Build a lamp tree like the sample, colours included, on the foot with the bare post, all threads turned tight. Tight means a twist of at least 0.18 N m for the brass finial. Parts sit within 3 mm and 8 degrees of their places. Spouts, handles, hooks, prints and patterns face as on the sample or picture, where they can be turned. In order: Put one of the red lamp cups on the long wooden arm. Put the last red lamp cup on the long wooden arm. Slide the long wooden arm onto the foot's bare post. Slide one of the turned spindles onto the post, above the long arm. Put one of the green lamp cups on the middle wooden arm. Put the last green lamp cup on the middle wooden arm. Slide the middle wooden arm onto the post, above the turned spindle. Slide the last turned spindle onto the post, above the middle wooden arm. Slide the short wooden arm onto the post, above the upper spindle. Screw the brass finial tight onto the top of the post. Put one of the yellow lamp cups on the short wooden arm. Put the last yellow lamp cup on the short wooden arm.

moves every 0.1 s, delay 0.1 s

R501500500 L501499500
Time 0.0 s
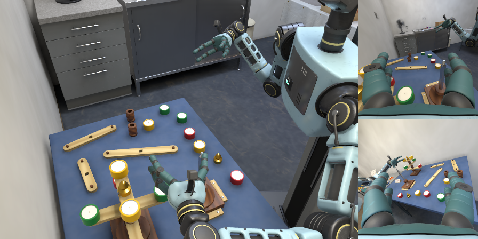C541 R530637510442507419428543555112t519434631i519566631m481566631r481434631e609680517 L497639367483507598598513516112t519566631i519434631m481434631r481566631e580651325

R500499500
R497499499501500502500
R491497498503501504500
R483495495505502507500e492499505
R474493491508503510500e489498508
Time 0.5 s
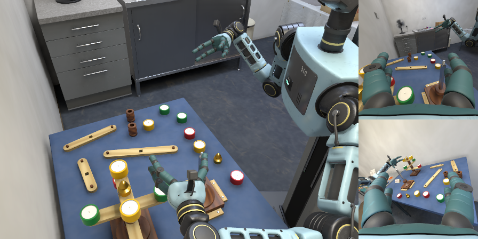C541 R528636510441507419428540556112t519434631i519566631m481566631r481434631e607680518 L497639367483507598598513516112t519566631i519434631m481434631r481566631e580651325

R467490488511504514500e485497511
R461488484515505518500e481496512
R456485480518506521500e478495514
R452483475522507525500e475493515
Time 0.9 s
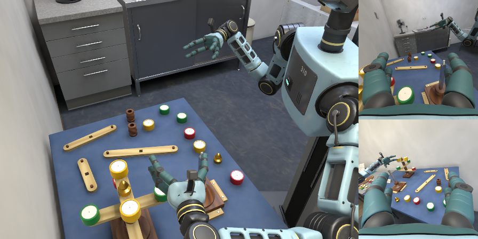C541 R515633505437508423425519563112t519434631i519566631m481566631r481434631e601678523 L497639367483507598598513516112t519566631i519434631m481434631r481566631e580651325

R450480470526508530500e473490516
R450477465530508535500e471488517
R453474460534508540500e470485519
R458471455539508545500e470482520
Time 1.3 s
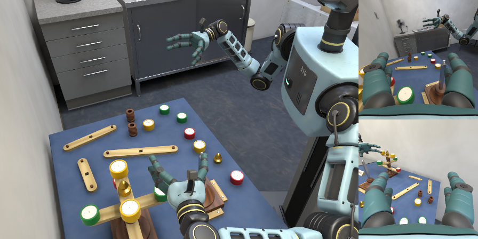C541 R497626495428508431432471568112t519434631i519566631m481566631r481434631e590674529 L497639367483507598598513516112t519566631i519434631m481434631r481566631e580651325

R465470450543508550500e470479521
R475470445546507556500e472475522
R488471440549506562500e473473523
R503464439550507570500e475472521
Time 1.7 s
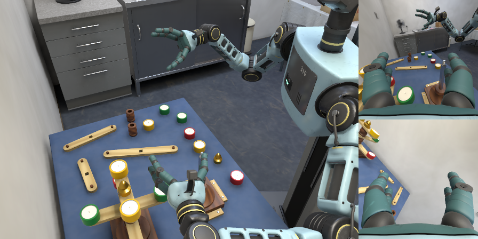C541 R484616477421496439476411539112t519434631i519566631m481566631r481434631e580666537 L497639367483507598598513516112t519566631i519434631m481434631r481566631e580651325

R523454440546508579500e477473517
R546450439541505586500e479474514
R573460434538499590500
R596483429537492592500
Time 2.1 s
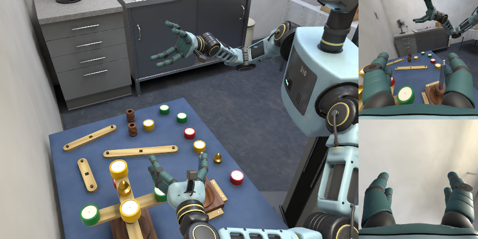C541 R492599456436460434563424485112t519434631i519566631m481566631r481434631e572658541 L497639367483507598598513516112t519566631i519434631m481434631r481566631e580651325

R614516430537484593500e484473512
R623552440538477593500e484471512
R614571459537473591500e481464512
R585560481532475583500e475454511
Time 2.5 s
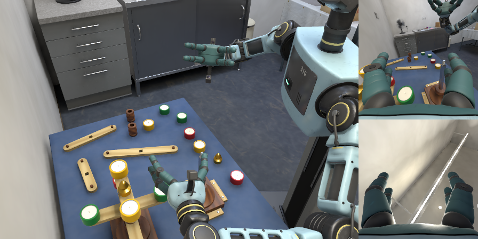C541 R532606431502461408594531489112t519434631i519566631m481566631r481434631e567649545 L497639367483507598598513516112t519566631i519434631m481434631r481566631e580651325

R553540498525479574500e473445510
R530526509520482566500e476442507 L501500501
R517522516518483561500e483442506
R507521522517483557500e491444507
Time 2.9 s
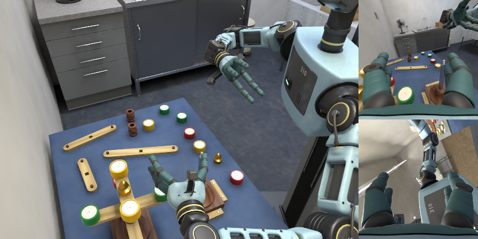C541 R551622429539511408534591525112t519434631i519566631m481566631r481434631e559630548 L497639367483507598598513516112t519566631i519434631m481434631r481566631e580651325

R498519526517483553500e496445506
R490516530518484550500e502449506 Le499500500
R484512533518485546500e506453505
R481507535518487542500e511459506
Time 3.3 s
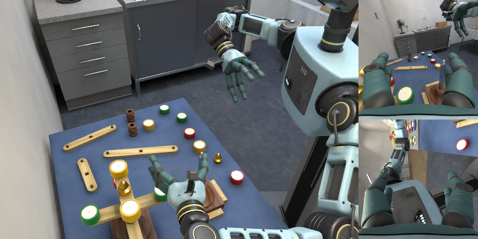C541 R550630438534554423468584545112t519434631i519566631m481566631r481434631e560612551 L497639367483507598598513516112t519566631i519434631m481434631r481566631e580650325

R479502536518488538500e513463505
R479498537518489534500e515467505
R479494536517490530500e516470504
R480491534516491527500e516475504
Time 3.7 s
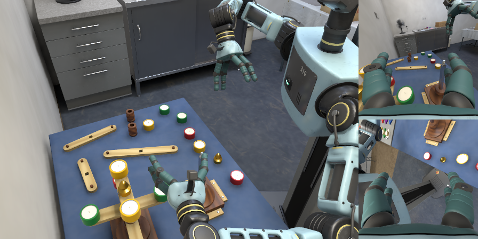C541 R542631452513580442430549552112t519434631i519566631m481566631r481434631e566600553 L497639367483507598598513516112t519566631i519434631m481434631r481566631e580650325

R482490531515493523500e515479503
R485489529514494520500e514483503
R488489526512496517500e513486502
R490489522510496514500e511489502
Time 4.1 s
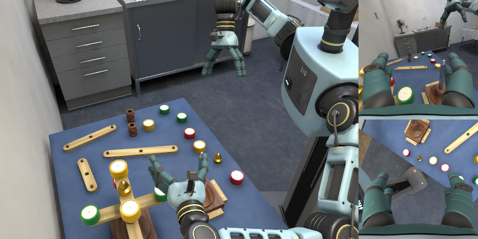C541 R535628463493590457416518551112t519434631i519566631m481566631r481434631e571594555 L497639367483507598598513516112t519566631i519434631m481434631r481566631e580651325

R493491517508497511500e509491501
R495493513507498508500e506492500
R497495509
hold
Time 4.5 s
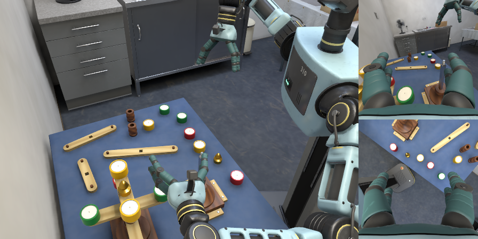C541 R532625469483593466413502549112t519434631i519566631m481566631r481434631e574591555 L497639367483507598598513516112t519566631i519434631m481434631r481566631e580650325

R500498502501500501500
hold
hold
hold
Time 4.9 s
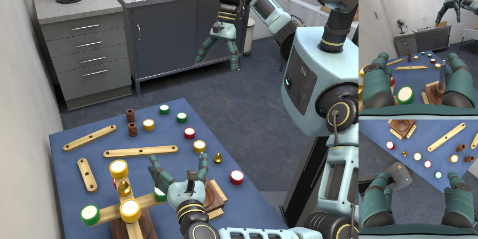C541 R532625470482593468413500549112t519434631i519566631m481566631r481434631e574591555 L497639367483507598598513516112t519566631i519434631m481434631r481566631e580650325

hold
hold
R502500501
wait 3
B500500501
B501499509
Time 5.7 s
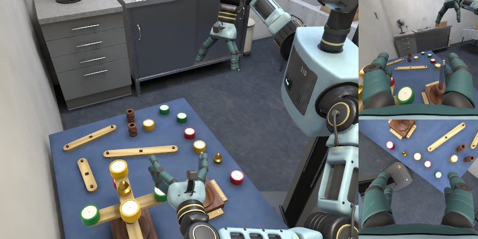C541 R532625470482593467413500549112t519434631i519566631m481566631r481434631e574591555 L497639367483507598598513516112t519566631i519434631m481434631r481566631e580650325

B501497522
B502495537
B503494550
R502499501 B505493562
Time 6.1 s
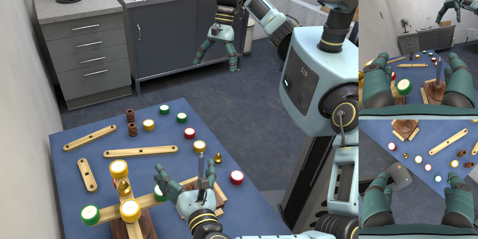C541 R528625463485593466408500540112t519434631i519566631m481566631r481434631e562591552 L504639357474507596596513525112t519566631i519434631m481434631r481566631e591650324

B505492570
B505491574
B505491575
B506491573
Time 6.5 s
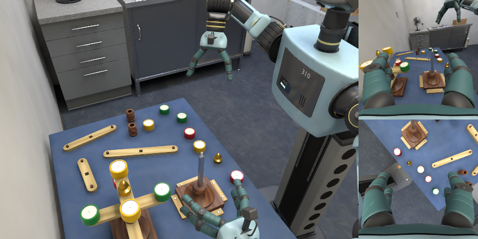C541 R523625447493593464402500520112t519434631i519566631m481566631r481434631e537591540 L521639338454507589588513545112t519566631i519434631m481434631r481566631e613650323

B505492567
B504493559
B503494548
B503496535
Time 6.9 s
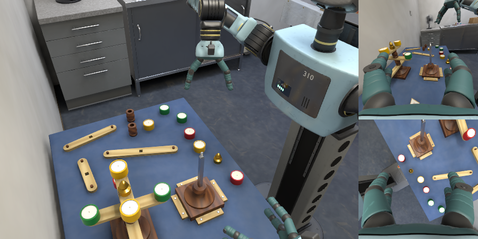C541 R521625432499593463400500502112t519434631i519566631m481566631r481434631e519591527 L538639325439507579579513560112t519566631i519434631m481434631r481566631e632650327

B501498520
hold
hold
hold
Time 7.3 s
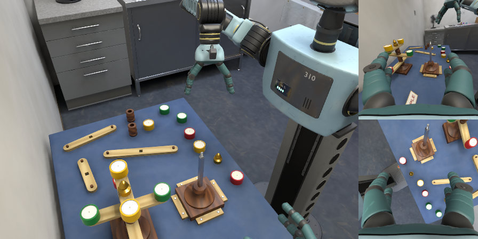C541 R521624429500593463400500499112t519434631i519566631m481566631r481434631e515591524 L542639323436507577577513563112t519566631i519434631m481434631r481566631e635650328

hold
hold
R503496496t500511500i500489500m500489500r500511500
R506494491t500512500i500488500m500488500r500512500
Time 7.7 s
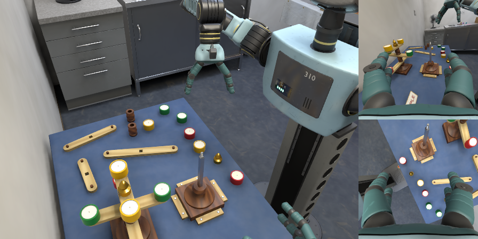C541 R521624429500593463400500499111t519436631i519564631m481564631r481436631e515591524 L542639323436507577577513562112t519566631i519434631m481434631r481566631e635650328

R513499483500498500500t500511500i500489500m500489500r500511500
R520510478500495500500t500511499i500490499m500490499r500510499
R525527476500493500500t500511500i500489500m500489500r500511500
R527540477499493500500t500511500i500489500m500489500r500511500
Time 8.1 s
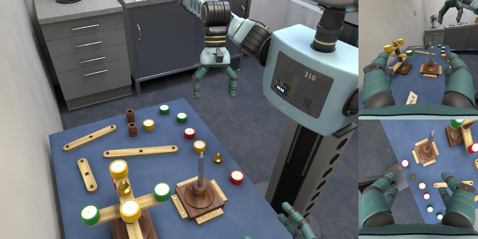C541 R527627422502593463400500494081t519452631i519550631m481550631r481450631e513587516 L542639323436507577577513562112t519566631i519434631m481434631r481566631e635650328

R526550480499493500500t500512500i500488500m500488500r500512500e489500475
R525554482499493500500t500511500i500489500m500489500r500511500e489502473
R523557485499493500500t500505500i500490500m500490500r500510500e489505470
R522558486499493500500t500504500i500495500m500495500r500505500e487510469
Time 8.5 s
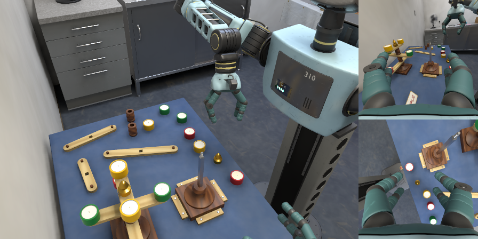C541 R535645414505593464401500486056t519465631i519537631m481537631r481463631e508587507 L542639323436507577577513562112t519566631i519434631m481434631r481566631e635651328

R520559488499493500500t500501500i500499500m500499500r500501500e487513468
R518560489499492499500t500507499i500492499m500492499r500508499e488516466
R517560490499492500500t500501500i500499500m500499500r500501500e489519464
R516560491499493500500t500506499i500490498m500490498r500510498
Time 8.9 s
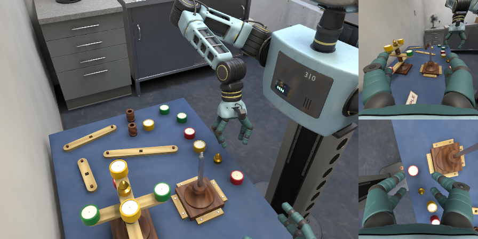C541 R542666410509593464403500477047t519469631i519532631m481532631r481468631e504592494 L542639323436507577577513562112t519566631i519434631m481434631r481566631e635650328

R514555492499493500500t500498500i500501500m500501500r500499500
R511549494499493500500
R507538496499493500500
R505528498499493500500
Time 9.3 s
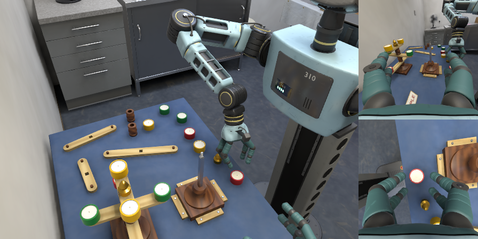C541 R546684406512593465405500469048t519467631i519532631m481532631r481468631e501601484 L542639323436507577577513562112t519566631i519434631m481434631r481566631e635650328

R503516499
hold
hold
R500500501500500500500
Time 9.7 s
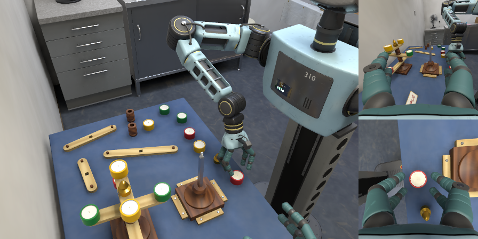C541 R546688406513593465406500465049t519467631i519532631m481532631r481468631e501604482 L542639323436507577577513562112t519566631i519434631m481434631r481566631e635650328

hold
hold
R501508501
R502516500
R503522498
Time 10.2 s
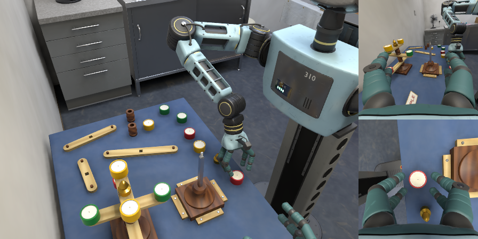C541 R546691406513593465406500465049t519467631i519532631m481533631r481468631e501605481 L542639323436507577577513562112t519566631i519434631m481434631r481566631e635650328

R503521497
R502517498e500509491
R501511500
R500506501
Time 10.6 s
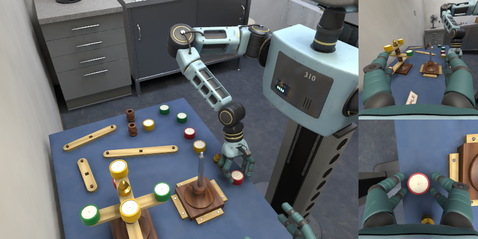C541 R547697404513593465406500465049t519467631i519532631m481533631r481468631e501609478 L542639323436507577577513562112t519566631i519434631m481434631r481566631e635650328

hold
hold
hold
Rt500506500i500494500m500494500r500506500
Rt500512500i500488500m500488500r500512500
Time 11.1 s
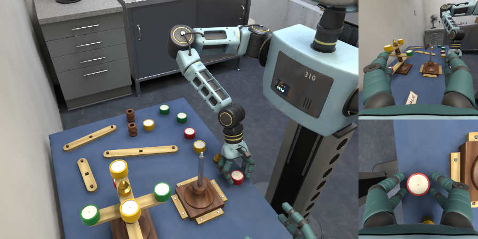C541 R547698405513593465406500465047t519468631i519532631m481532631r481468631e501609478 L542639323436507577577513562112t519566631i519434631m481434631r481566631e635650328

Rt500512500i500488500m500488500r500512500
Rt500503500i500495499m500495499r500505499
Rt500512496i500479493m500480493r500520493
Rt500524489i500463481m500463481r500536481
